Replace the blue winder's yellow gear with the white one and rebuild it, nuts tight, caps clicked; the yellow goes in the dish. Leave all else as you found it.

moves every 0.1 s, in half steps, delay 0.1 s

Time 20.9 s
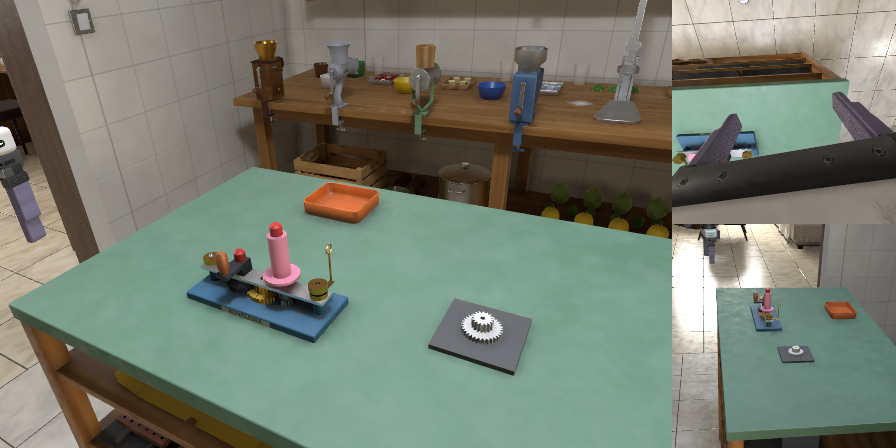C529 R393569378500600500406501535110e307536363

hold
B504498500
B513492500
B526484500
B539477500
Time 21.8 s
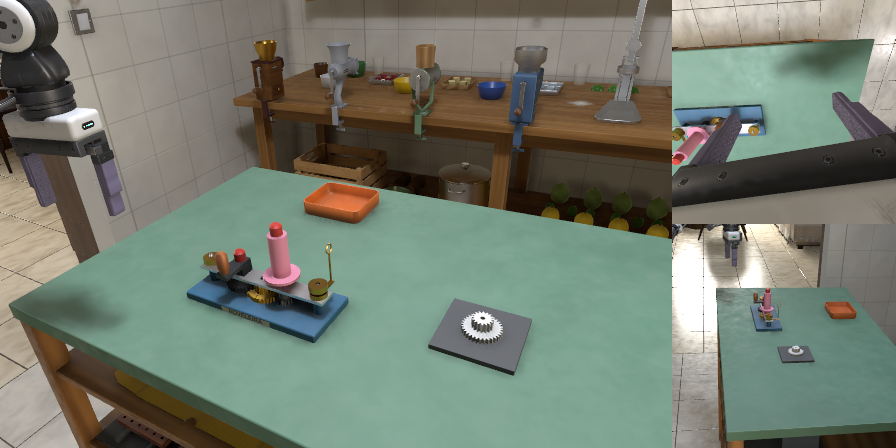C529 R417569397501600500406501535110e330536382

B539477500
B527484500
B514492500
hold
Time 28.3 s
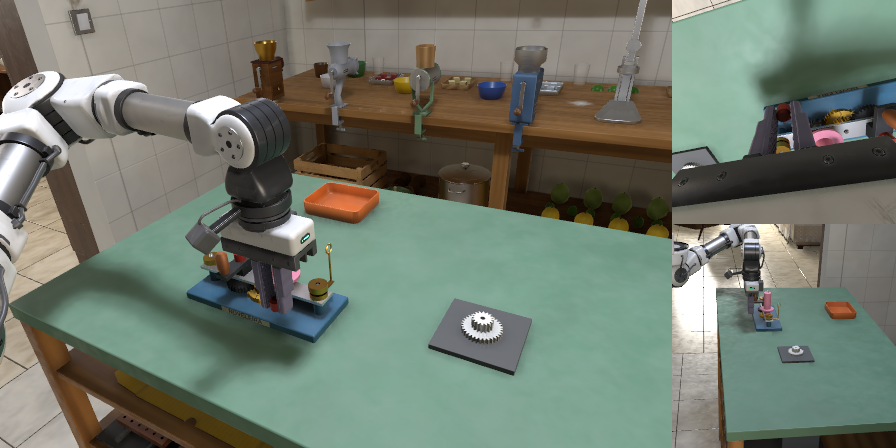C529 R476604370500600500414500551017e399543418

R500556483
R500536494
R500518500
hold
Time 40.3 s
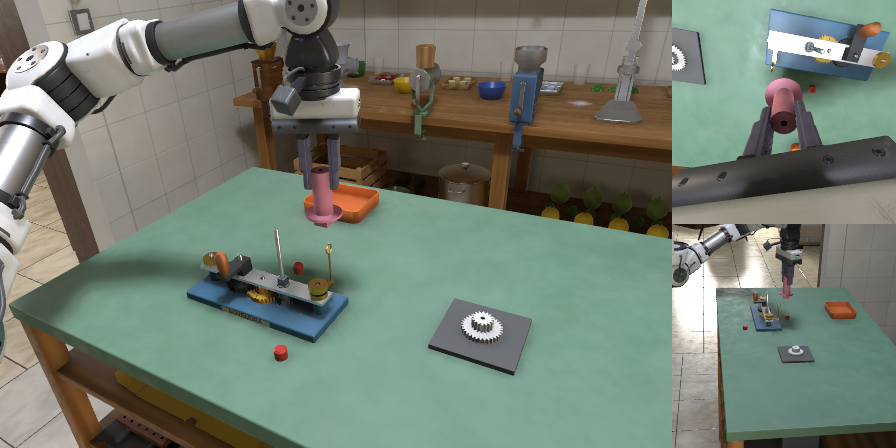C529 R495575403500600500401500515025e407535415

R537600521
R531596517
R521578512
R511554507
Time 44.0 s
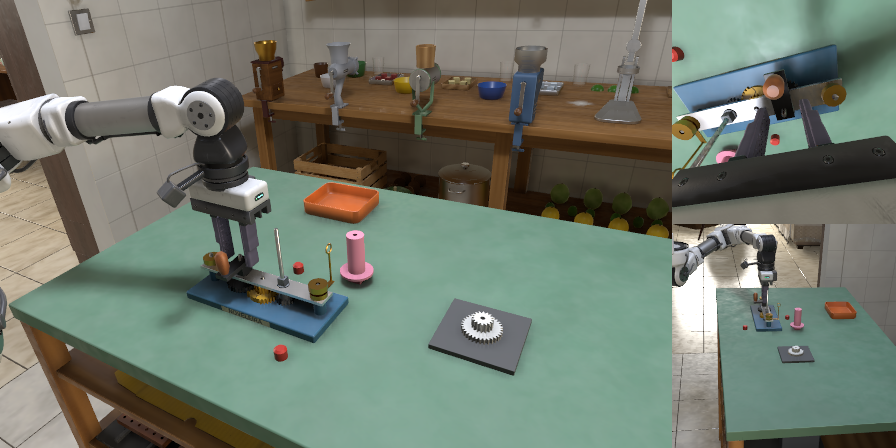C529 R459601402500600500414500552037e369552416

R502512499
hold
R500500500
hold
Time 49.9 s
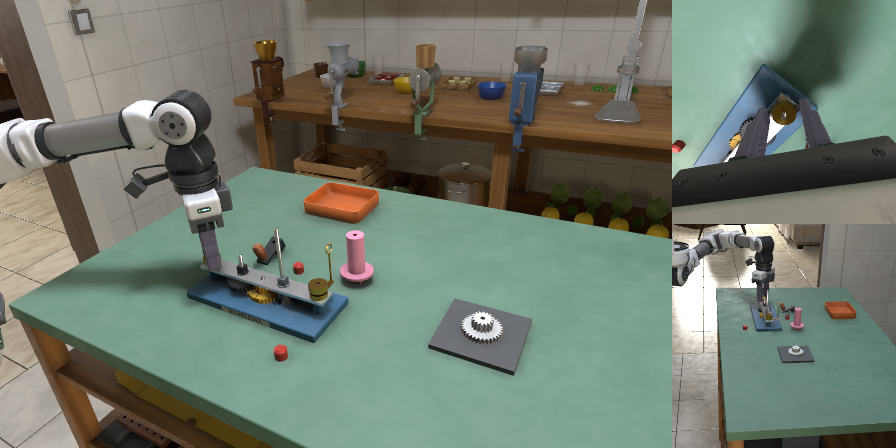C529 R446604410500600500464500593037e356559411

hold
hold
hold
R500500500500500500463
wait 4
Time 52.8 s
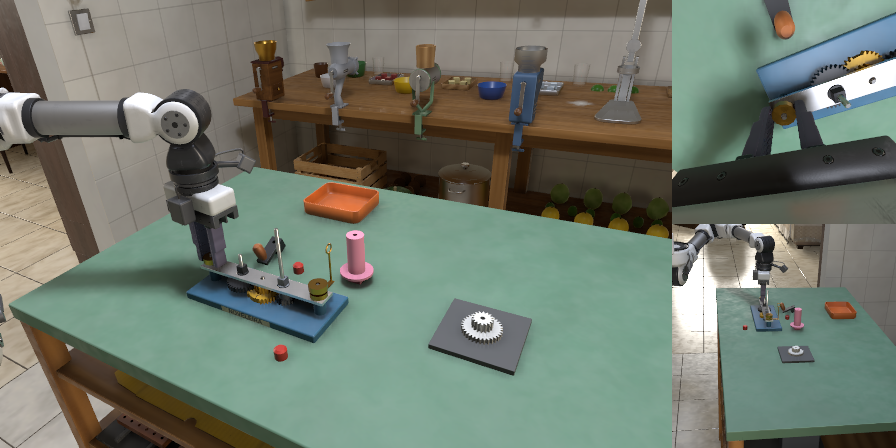C529 R446604410500600499590500457026e355544406

R500500500503378501500e500496500
R500500500500378500500e503500501
R500500500500378500500e504494499
R502500499500378500500
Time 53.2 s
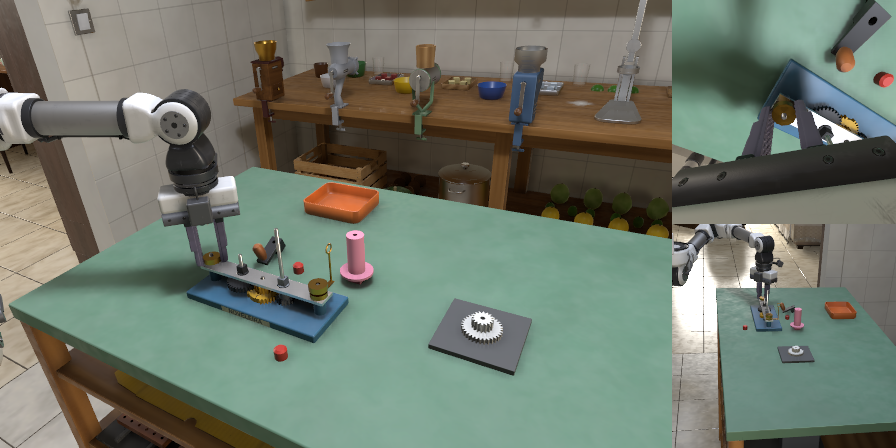C529 R446604410500600500590500543026e355543406

R502500499500404500500
R502500499500452500500
hold
hold
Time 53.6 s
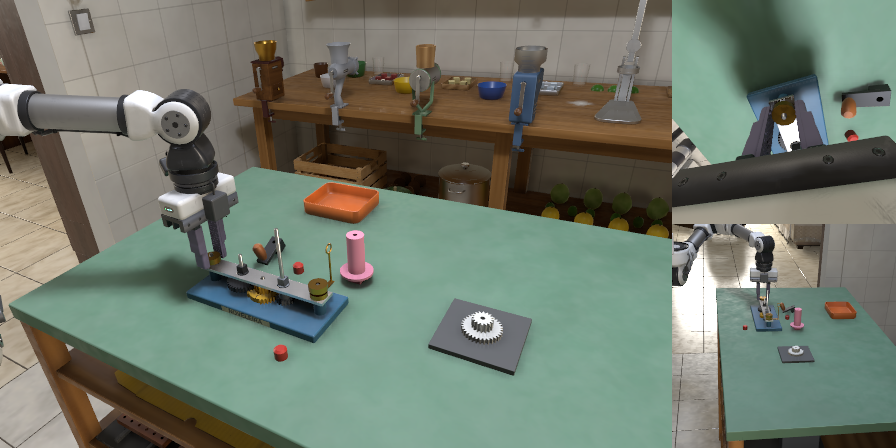C529 R446604410500600500554500584026e355538404

R502500499500500500510
R502500499500500500508
hold
hold
R500500500500510500500e499510504
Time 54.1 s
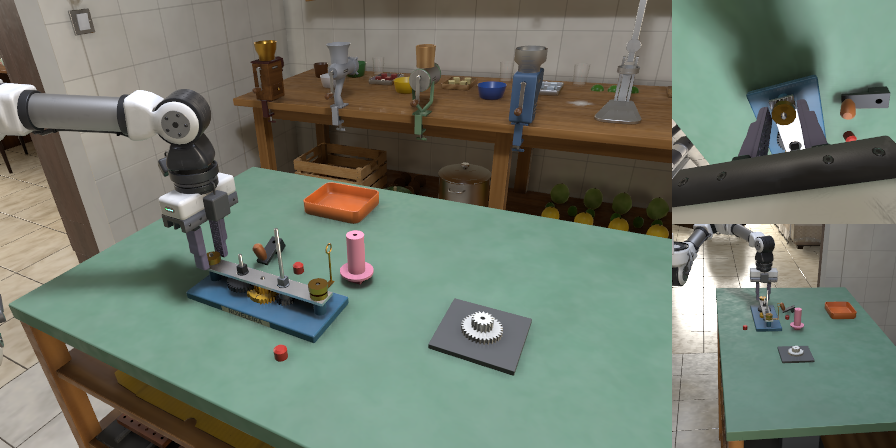C529 R446604410500600500554500584034e356538404

R500500500500550500500e498528511
R500500500500594500500
R500500500500618500500
R500500500500622500500
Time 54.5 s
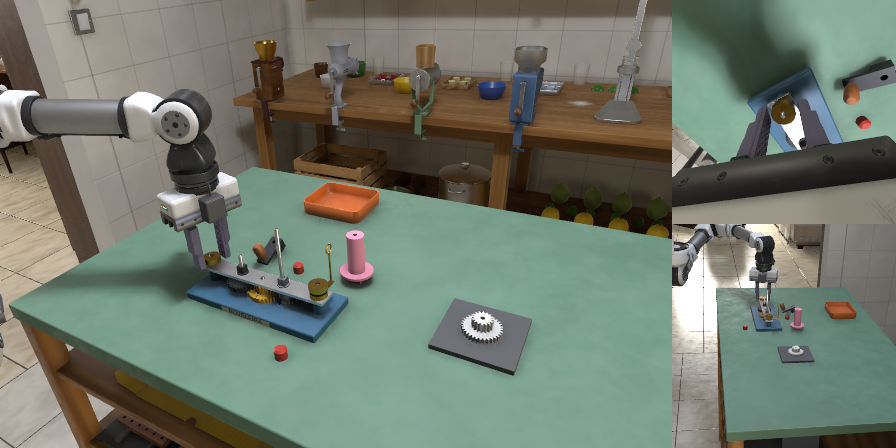C529 R446603410500600500586500552034e355546407

R500500500500622500500e504550518
R501500502501622502500
R500502500501622502500
R500502500500622500500
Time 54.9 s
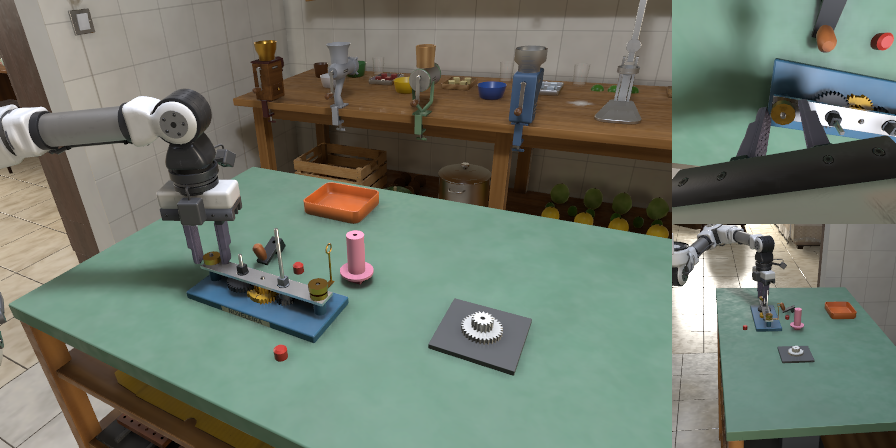C529 R446603410500600500594500466034e356555410

R498500501498622501500e501516504
R500500500498622501500e501506502
R500500500500622500500
R500500500500622500500e499496498
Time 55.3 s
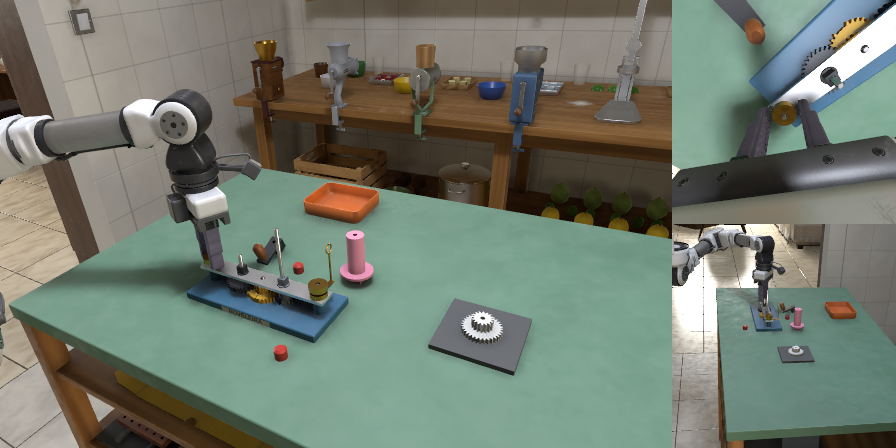C529 R446603410500600500532500405034e356559411

R500500500500622500500
R500500500501622502500e499490498
R500500500498622501500e500498500
R500500500498622501500e503502501
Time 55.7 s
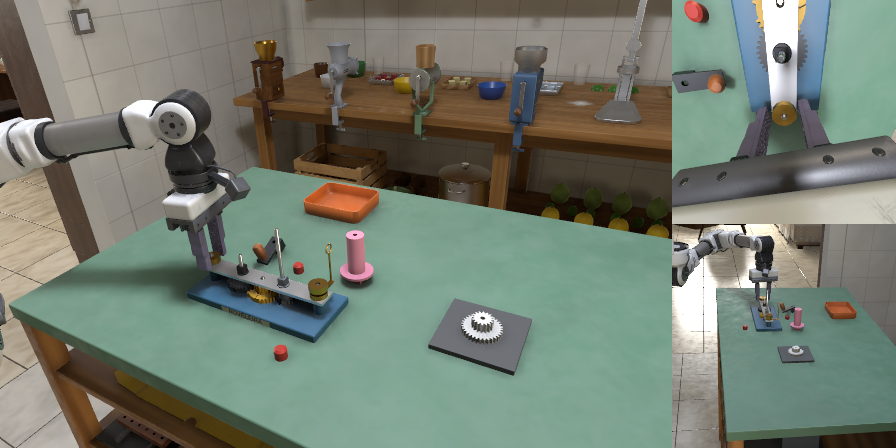C529 R446604410500600501447500415034e356558411

R500500500500622500500e499496498
R500500500500622500500
R500500500501622502500e500496500
R500500500500622500500e502498499
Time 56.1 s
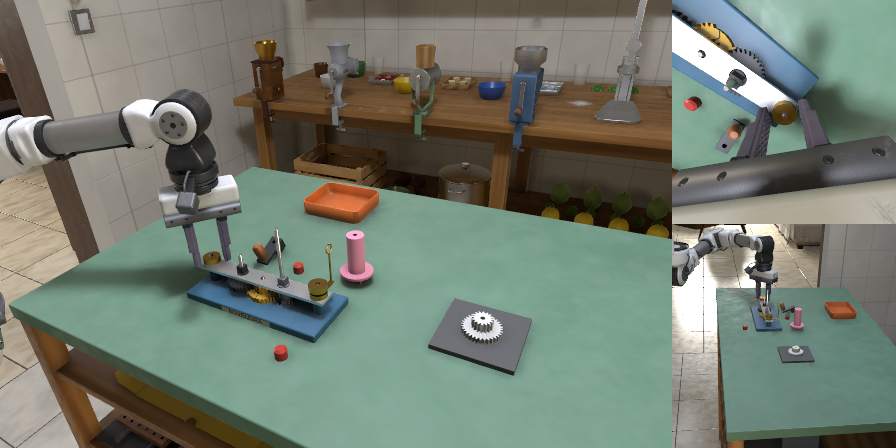C529 R446603410500600500401500488034e356558411

R500500500498622501500e500498500
R500500500498622501500e500498500
R500500500501622502500
R500500500500614500500
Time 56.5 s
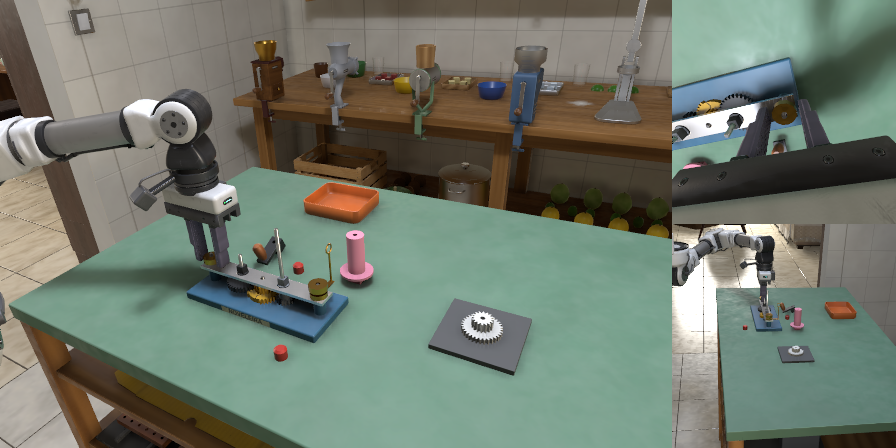C529 R446603410500600499428500570034e356559411

R500500500500572500500
hold
R500500500500504500500
hold
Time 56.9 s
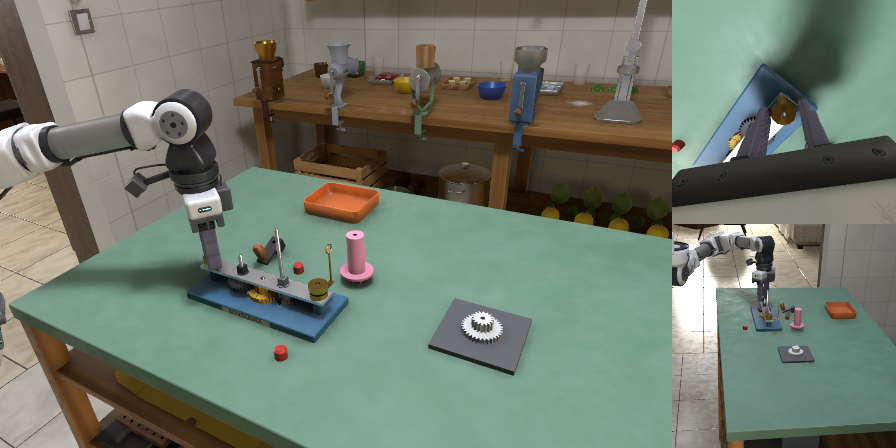C529 R446603410500600500464500593034e357562412

hold
R500500500500500500465
hold
hold
hold
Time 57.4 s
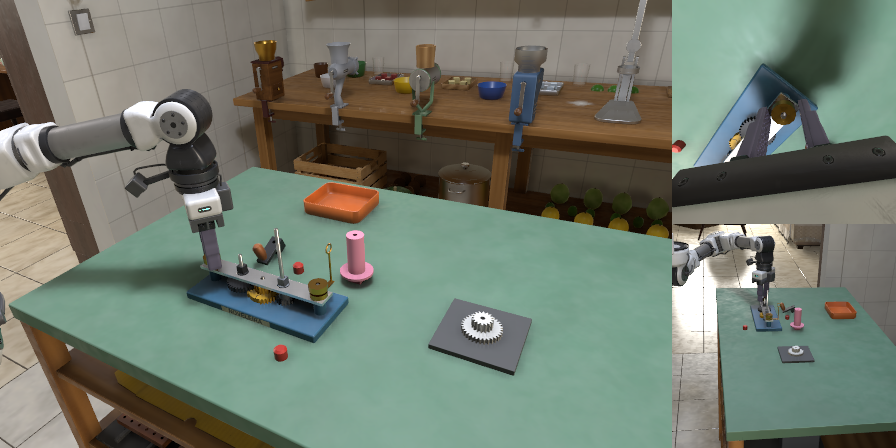C529 R446603410500600500464500593028e357562412

hold
hold
R500500500500492500500
R500500500500450500500
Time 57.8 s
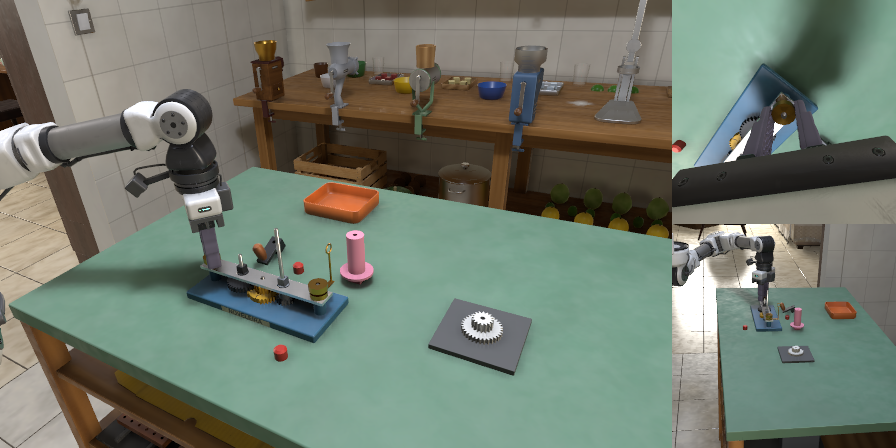C529 R446604410500600500462500593026e357562412

R500500500502406499500
R500500500502384499500e494456487
R500500500502378499500
R500500500500378500500
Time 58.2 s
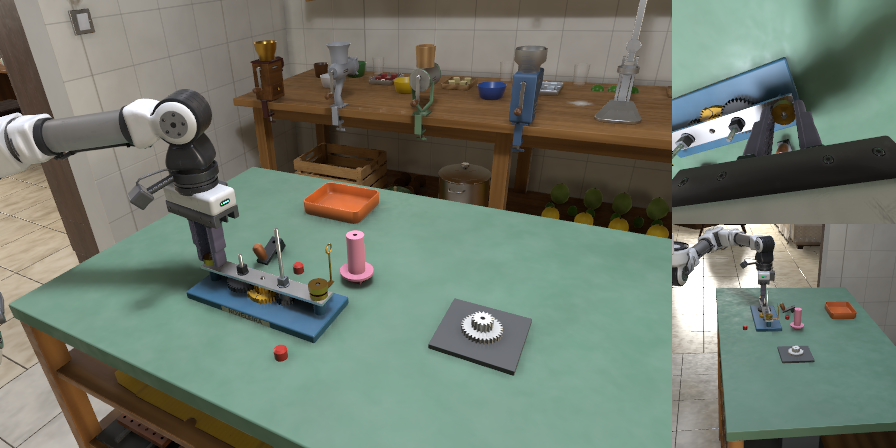C529 R446603410500600500408500540025e355554409

R500500500500378500500
R500500500500378500500
R502500499502378499500
R502500499502378499500e501476491
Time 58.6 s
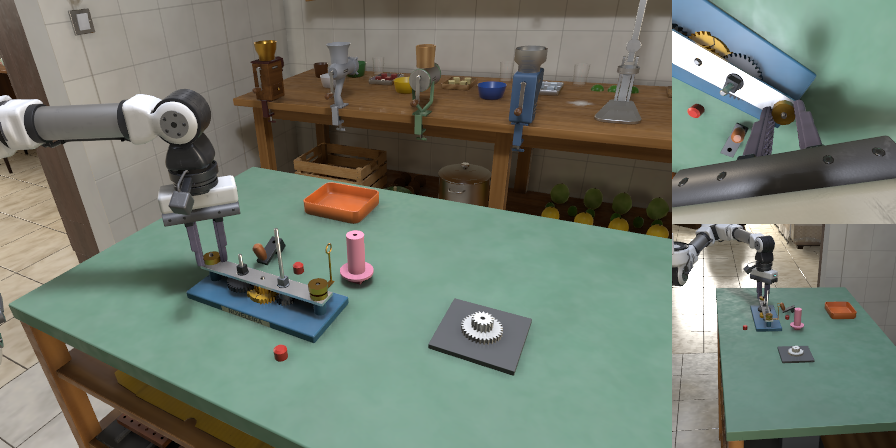C529 R446603410500600500411500454025e355545406

R502500499500378500500e501486496
R502500499500378500500e501504502
R502500499502378499500e500498500
R502500499502378499500e499506503
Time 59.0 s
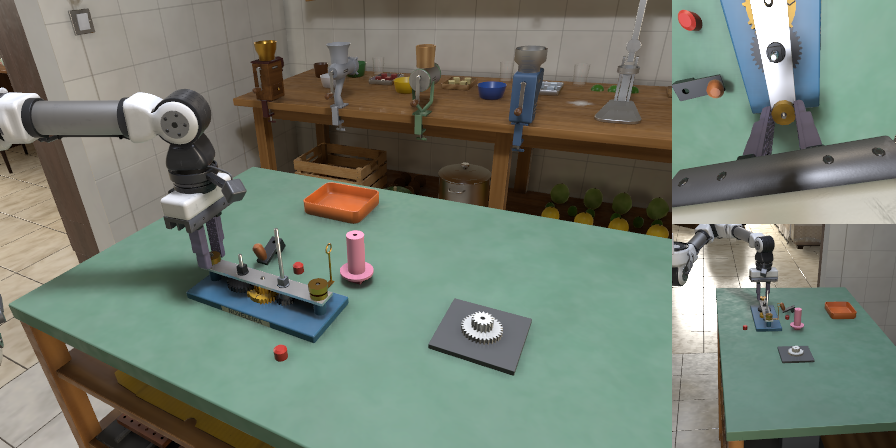C529 R446603410500600500480500402025e355543406

R502500499502378499500e499494498
R502500499502378499500e501504502
R503500501502378499500e499496498
R503500501502378499500e499506503
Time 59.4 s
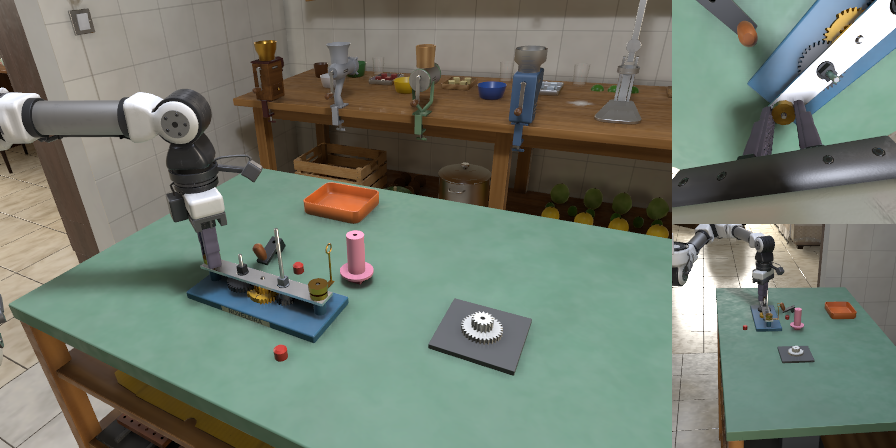C529 R446603410500600499563500422025e355543406

R503500501504378499500e499496498
R501500502504378499500e501504502
R501500502502378499500e501494497
R501500502502378499500e503502501
